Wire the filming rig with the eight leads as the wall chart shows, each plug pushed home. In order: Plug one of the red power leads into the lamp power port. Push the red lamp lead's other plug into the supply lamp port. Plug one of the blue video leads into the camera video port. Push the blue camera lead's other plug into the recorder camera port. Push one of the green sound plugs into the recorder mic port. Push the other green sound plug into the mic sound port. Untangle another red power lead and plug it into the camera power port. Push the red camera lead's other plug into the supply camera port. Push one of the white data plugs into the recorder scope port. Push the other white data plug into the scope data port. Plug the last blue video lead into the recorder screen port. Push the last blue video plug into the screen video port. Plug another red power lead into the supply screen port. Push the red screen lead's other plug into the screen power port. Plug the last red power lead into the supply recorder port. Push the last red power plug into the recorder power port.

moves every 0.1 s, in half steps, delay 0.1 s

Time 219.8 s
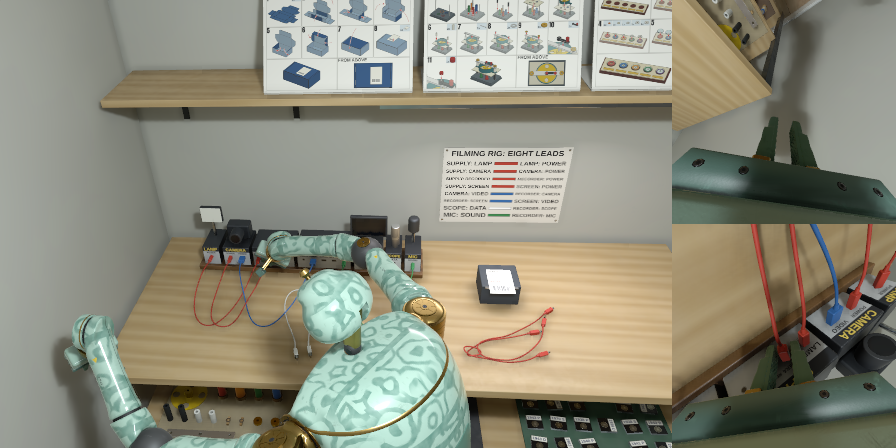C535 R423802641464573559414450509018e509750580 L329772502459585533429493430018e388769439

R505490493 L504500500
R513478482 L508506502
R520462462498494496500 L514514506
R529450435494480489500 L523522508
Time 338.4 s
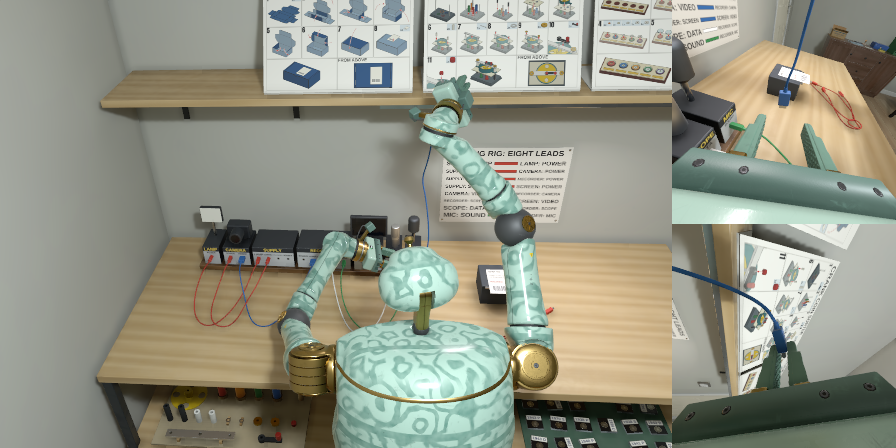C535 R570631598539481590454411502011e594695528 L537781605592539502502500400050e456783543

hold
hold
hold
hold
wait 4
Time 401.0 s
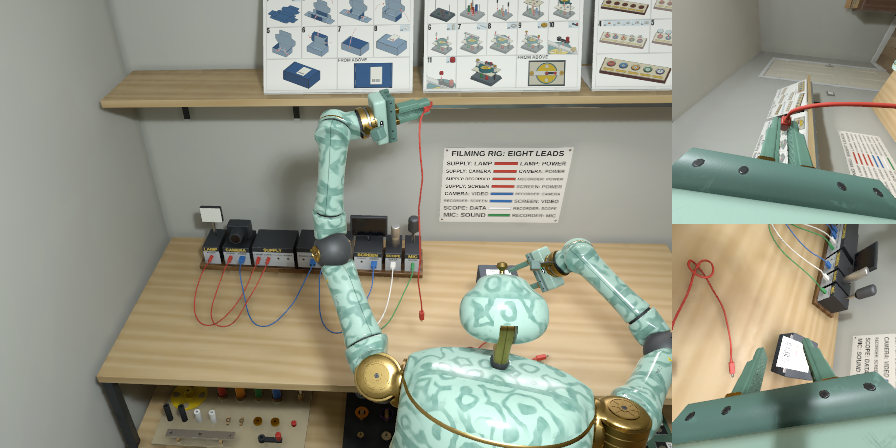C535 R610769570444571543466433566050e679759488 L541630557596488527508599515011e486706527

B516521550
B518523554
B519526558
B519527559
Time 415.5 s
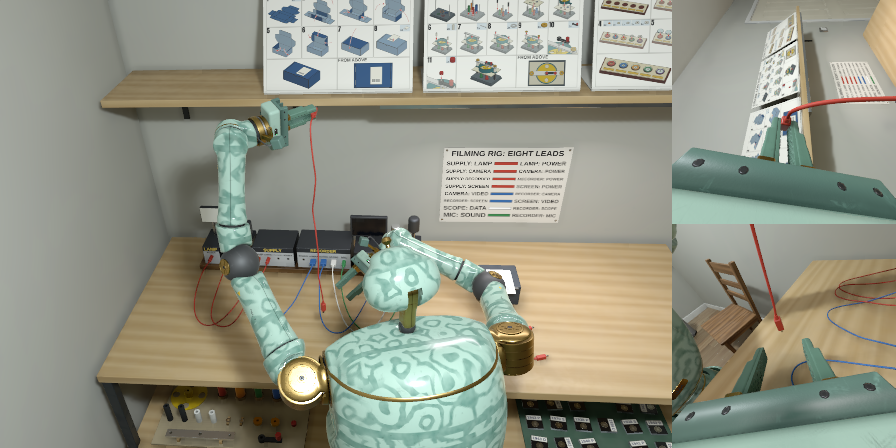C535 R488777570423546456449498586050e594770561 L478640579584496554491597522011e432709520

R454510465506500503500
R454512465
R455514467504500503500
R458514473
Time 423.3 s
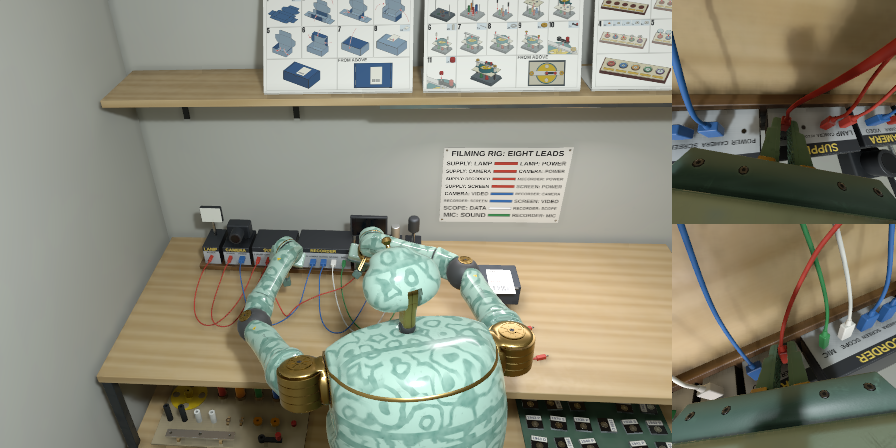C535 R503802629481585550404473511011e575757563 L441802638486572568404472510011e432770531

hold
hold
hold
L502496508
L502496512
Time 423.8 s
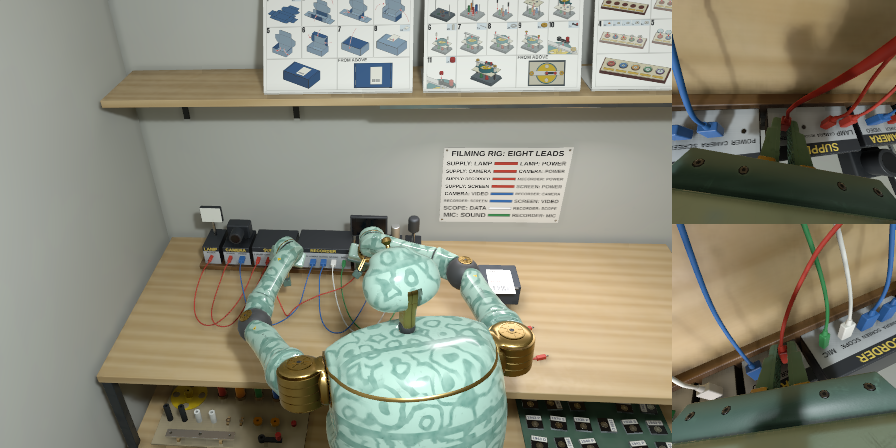C535 R503802629481584550404473511011e575757563 L441802638486572568405472510011e432770531

L501496515
L501498515
hold
L501496506
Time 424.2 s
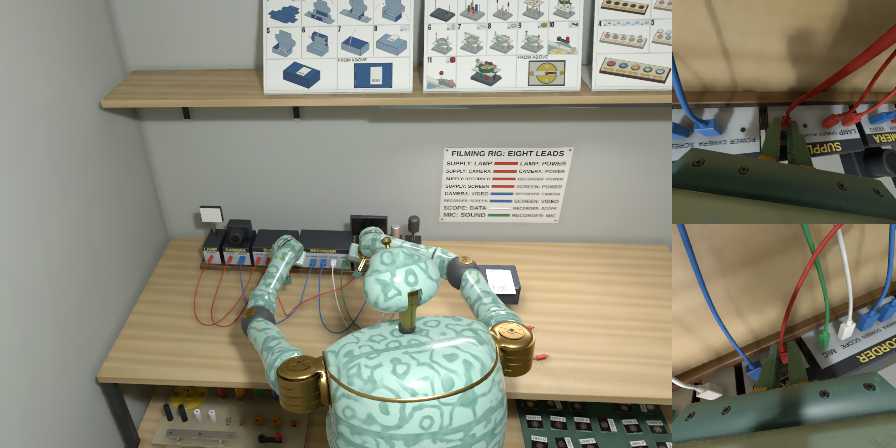C535 R503802629481584550404472511011e575758563 L441802640486572568405472510011e434769533

L501496506
hold
L500496509
L501496511
hold
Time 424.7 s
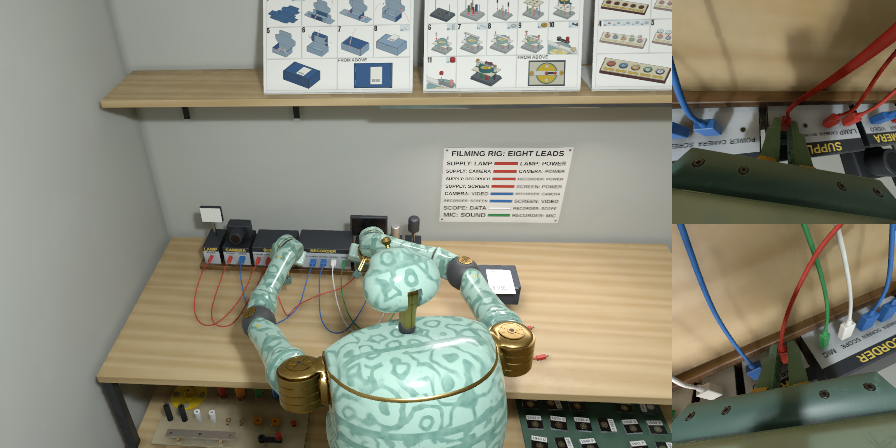C535 R503802629481584550404473510011e575758563 L441802640486572568405472510011e434769533

hold
hold
L500498500502500499500
L501498497504500500500
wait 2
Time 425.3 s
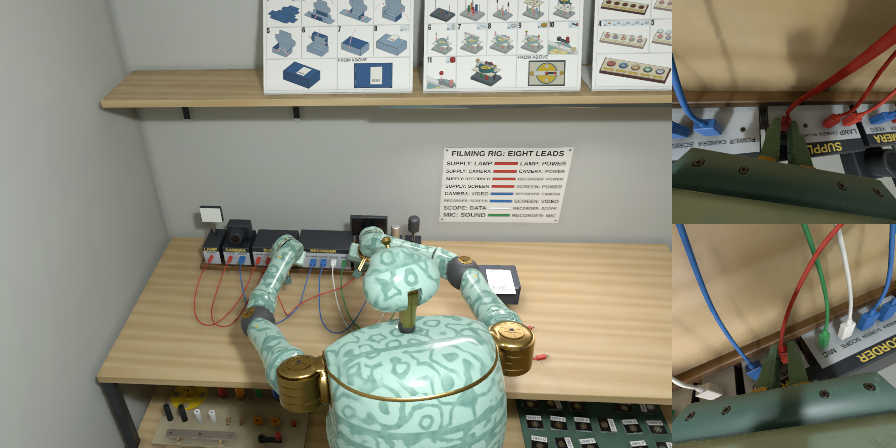C535 R503802630481584550404472511011e575757563 L441802640486572568405472510011e434770532

hold
L501496497
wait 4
L502496499
hold
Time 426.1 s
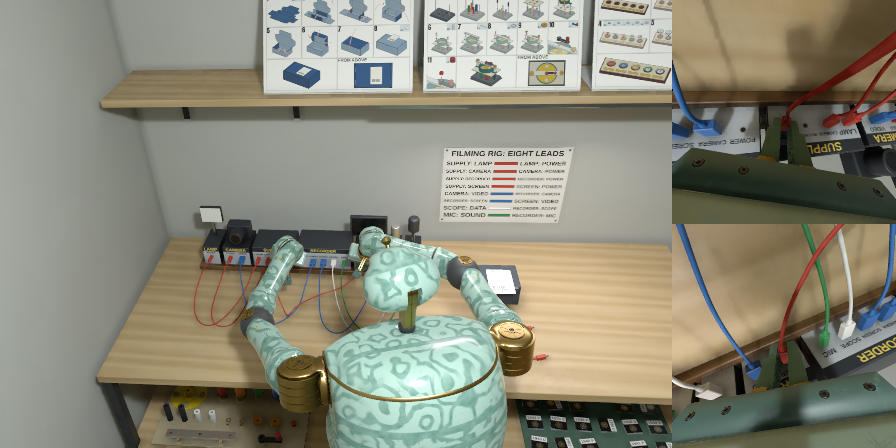C535 R503802630481584550404472511011e575757563 L441802640486571569405472510011e433770532

hold
R501500502
R502500508
R503500514
R504500516
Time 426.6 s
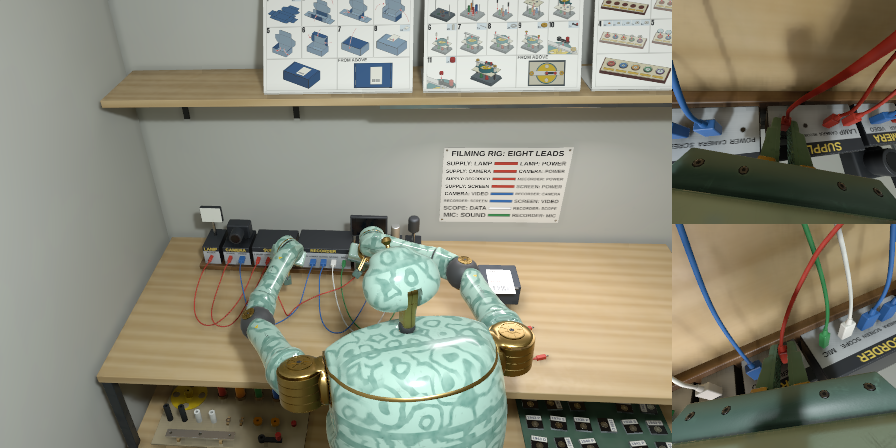C535 R503802630481585550404473511011e574757563 L441802640486571569405472510011e434770532

R503500514
L502496499
hold
R502500508
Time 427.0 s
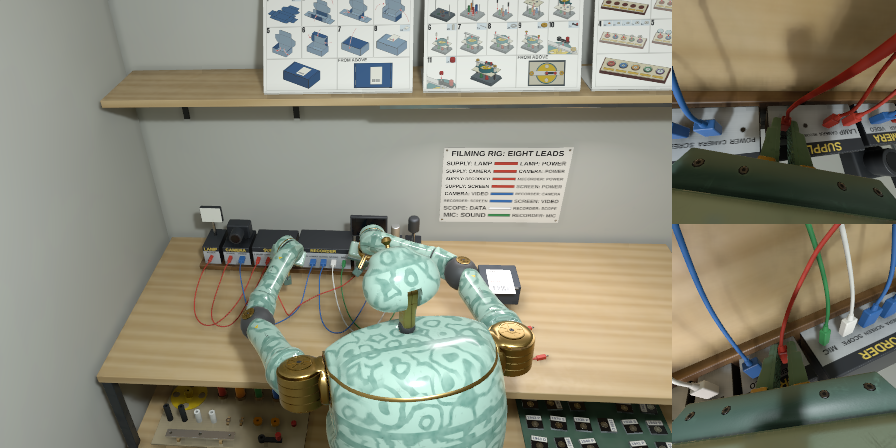C535 R503802632481585550404473511011e573757563 L441802640486571569405472510011e434770532

R503500510
R504500512
hold
hold
R502500499
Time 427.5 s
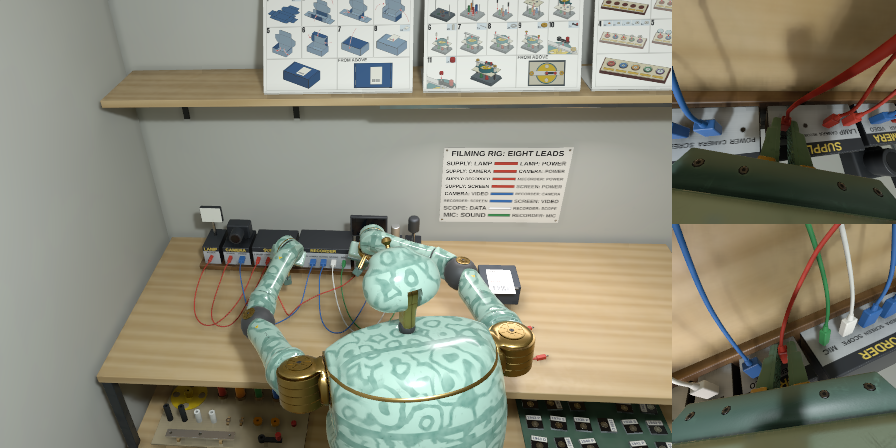C535 R503802632481585549404473511011e573757563 L441802640486571569405472510011e434770532

R501500497
hold
hold
hold
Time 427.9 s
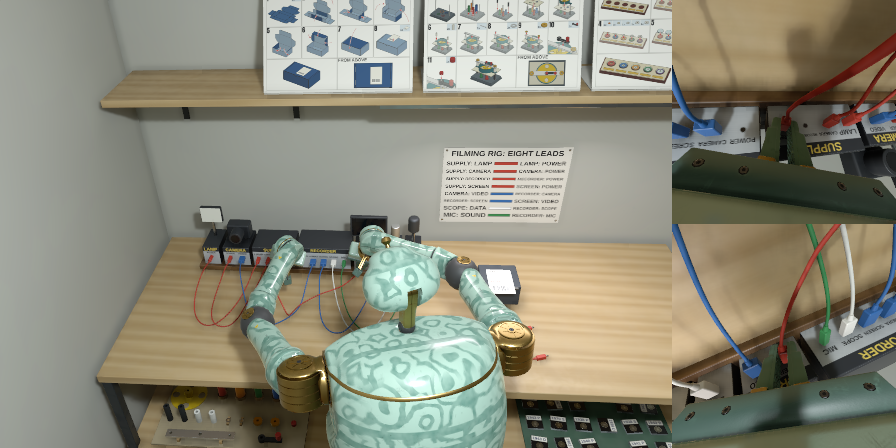C535 R503802632481584551404472511011e574758563 L441802640486572568405472510011e434770532

hold
R500500496
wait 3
R501500497
R500500500
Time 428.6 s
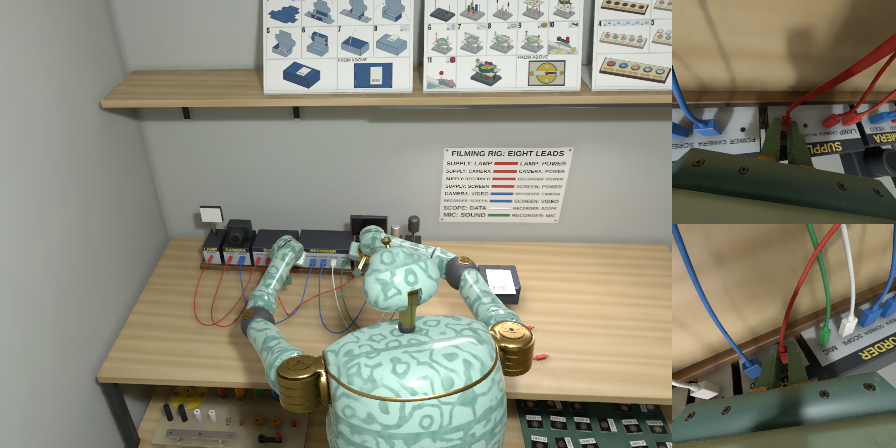C535 R503802632481584551404472511011e574758563 L441802640486572568405472510011e434770532

hold
hold
R502500499500500500510 L502496499502500499510
R502500499500500500507 L502496499502502499507
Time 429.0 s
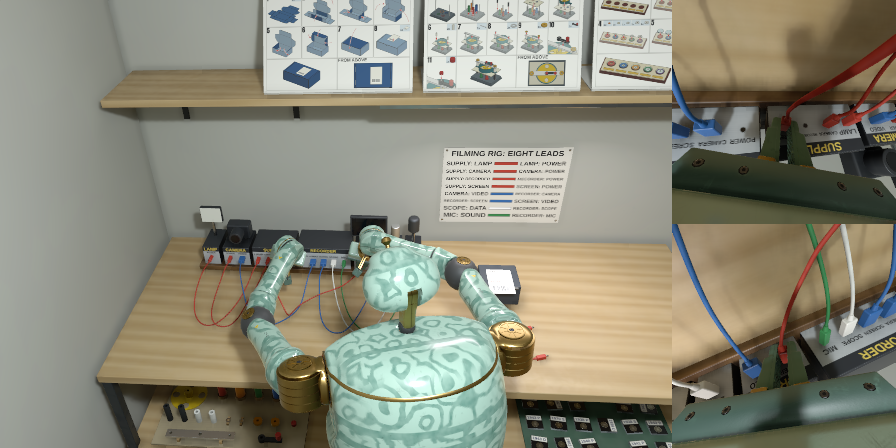C535 R503802632481584551404473511012e574758563 L441802640486572568405472510014e434770532

L499500498
L499500498500500500500
R499494498 L501498497
R503482489 L504486486
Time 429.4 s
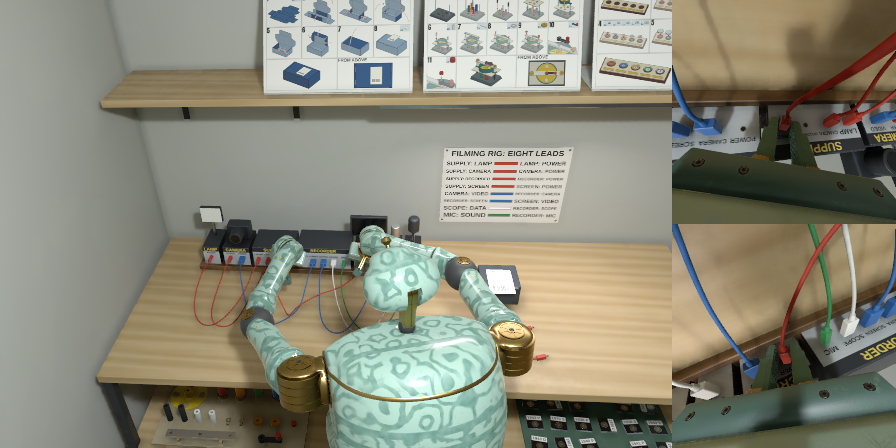C535 R503803632482584550404473511018e574758563 L442802640487571569404472510018e433770532

R509466479 L507470471
R527444461498502501500 L531446452504506498500
R544430447494506501500 L558428439511510494500
R564438445488508499500 L590426443518516491500
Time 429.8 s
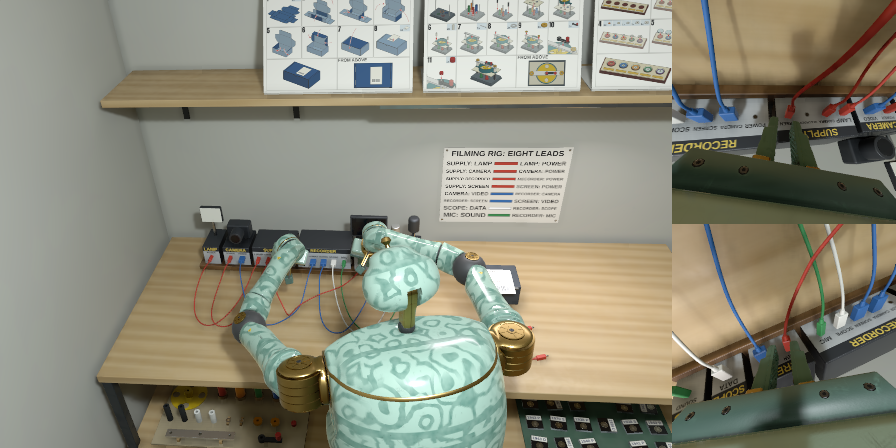C535 R507794626481585550405472512018e579755564 L446794633489570571405473512018e428770529

R577456449484510500512 L611434454521522489512
R582468454481510499500 L623440463522526486500
R582470454481512499500 L626442464524526485500
R575472458482512501500 L615448465523524483500e509510504
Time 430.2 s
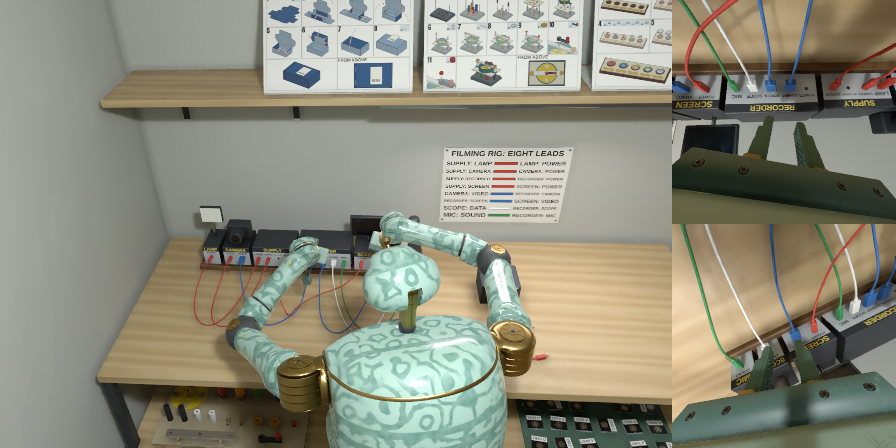C535 R523785616485589542406474521030e595748564 L469780624507558581405478523030e424772526

R564478463485510501500e557472488 L598456470519520485500
R546486475488506499500 L569468481513514491500
R528490485493504499500 L544478488508510494500
R513494491 L521490493504504495500
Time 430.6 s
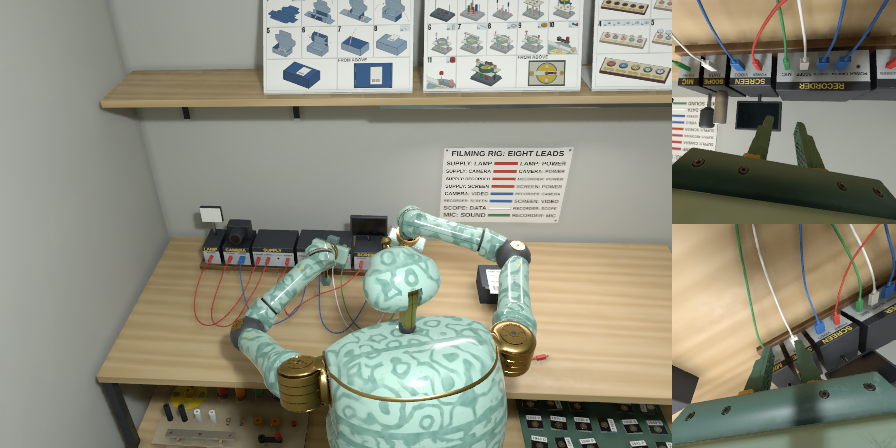C535 R534781609486593535407475529030e607743561 L488772619521547586407483532030e427774527

R504498495
hold
hold
L499498498 B500500499
B499498490
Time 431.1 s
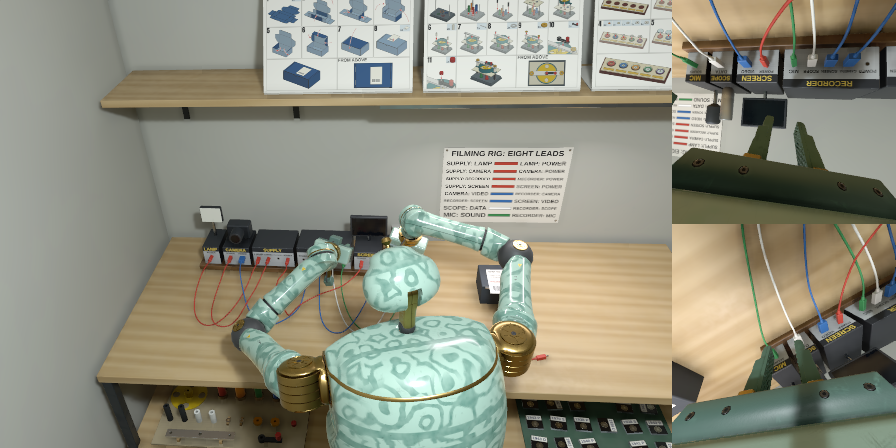C535 R535781609487593534408476530030e608743561 L489771618523545586407484533030e427775527

B498494474
B496490458
R506498499498500501500 B495487444
B494485436
